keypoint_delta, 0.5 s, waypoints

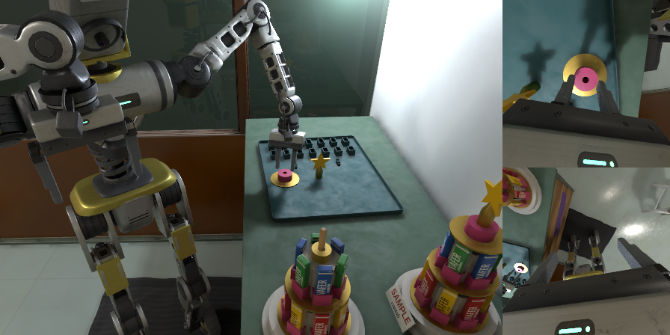R -244 305 438, 0 100 0, -82 0 -57, 110. L 101 645 988, -6 98 -17, -94 0 33, 41. Base. Camera 1525, -1 55 84, 100 2 0

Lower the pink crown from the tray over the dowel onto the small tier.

R500500500 L499515498473501511528501492 B500500500
